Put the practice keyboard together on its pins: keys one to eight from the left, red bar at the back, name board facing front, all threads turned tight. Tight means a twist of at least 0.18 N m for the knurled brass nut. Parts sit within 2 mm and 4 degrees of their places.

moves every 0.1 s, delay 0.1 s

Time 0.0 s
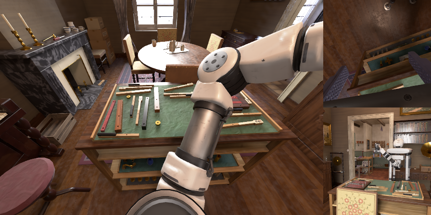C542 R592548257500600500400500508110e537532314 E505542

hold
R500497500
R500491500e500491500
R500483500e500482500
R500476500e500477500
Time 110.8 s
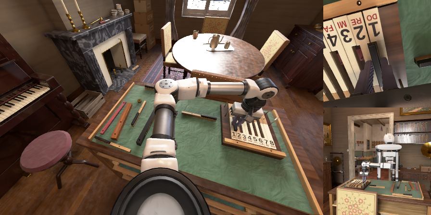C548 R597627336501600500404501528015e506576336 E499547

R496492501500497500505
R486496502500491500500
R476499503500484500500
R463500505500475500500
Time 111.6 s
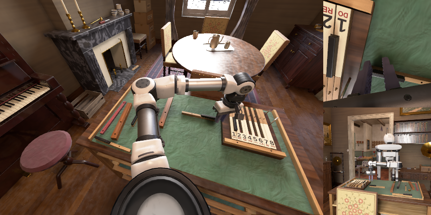C548 R573624340500600500404501471020e485574335 E499547

R446500508500462500500e450503484
R445499508500462500500
R445500508499462500500
R445500508499462501500
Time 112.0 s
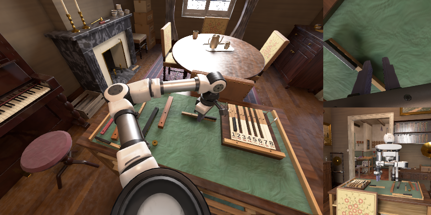C548 R549625343501600501434501425020e463576328 E499547

R446500508500463501500
R446500507500463501500
R446500507500462500500
R446500508500462500500
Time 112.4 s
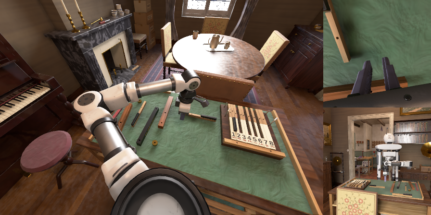C548 R526625346500600501485501401020e444575316 E499547

R446500508499463500500
R445500508499463500500e471501465
R445500508500462501500e473504465
R446500508500462501500e478500467
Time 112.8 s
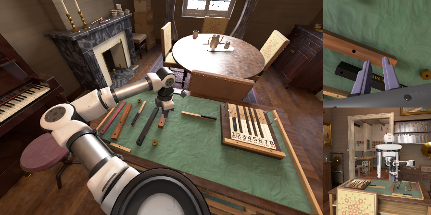C548 R502624350500600500540500408020e429574301 E499547

R446500508500463501500e480497467
R446501508500463500500e483501469
R447499508500464500500
R454500506500469501500
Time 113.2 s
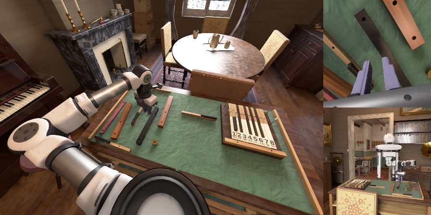C548 R479624353501600500582499443020e420574287 E499547

R463501505500475501500
R477501504500484501500
R488501502500491500500
hold
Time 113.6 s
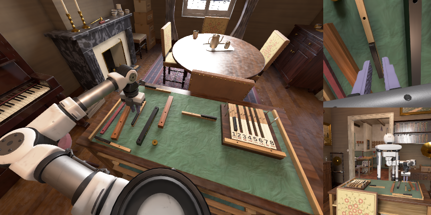C548 R465624355500600500596500472020e417574279 E499547

hold
hold
hold
R500505501
R500510501501500501500
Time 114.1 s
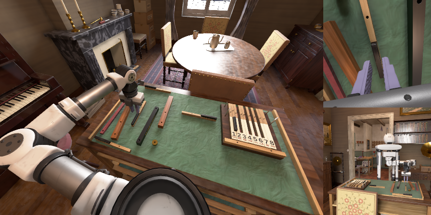C548 R465625355500600500597500474020e417574279 E499547

R500516501
R500518500
R500517500
R500514500
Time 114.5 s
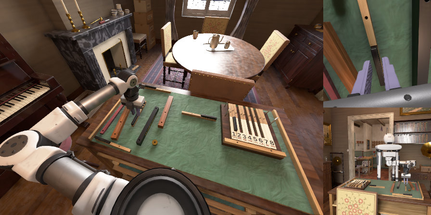C548 R465631355499600501597501474020e417577279 E499547

R500509500
R500505500
hold
R500501500
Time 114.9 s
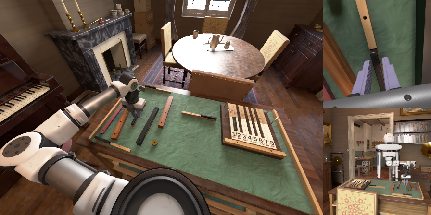C548 R465635355499600501597501474020e416579279 E499547

hold
hold
R500500500500500500480
hold
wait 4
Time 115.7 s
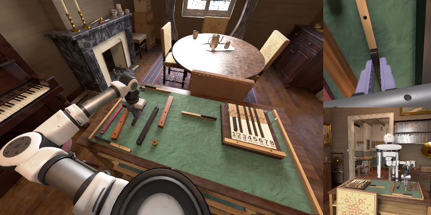C548 R465635355499600501597501474012e416579279 E499547

R500499500
R501493500
R504484500
R513468499
R525454497
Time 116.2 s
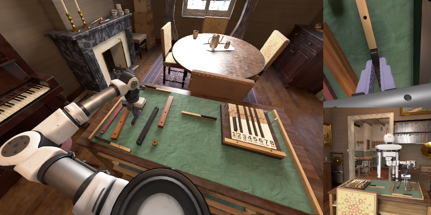C548 R465632355499600501597501474011e417577279 E499547

R540450496
R551455495
R558470494499501500500
R561486493e523490536
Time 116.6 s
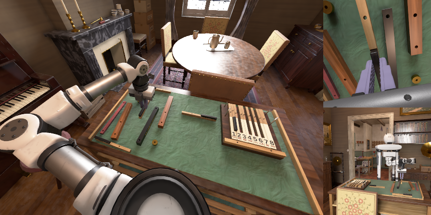C548 R481612354499600501597501474011e421566287 E499547

R562495494
R562499494500500499500
R562501493
R562501493
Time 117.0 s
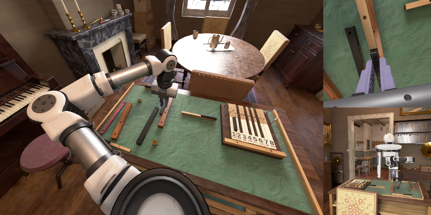C548 R507609351499600500596501473011e432562303 E499547

R562500494
R562500494
R562500494
R562500493
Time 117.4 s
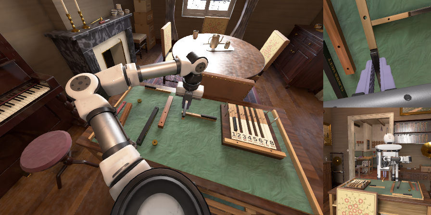C548 R534609348499600500596501473011e450558318 E499547

R562500493e553499526
R562500494
R562500494500501499500
R562500494
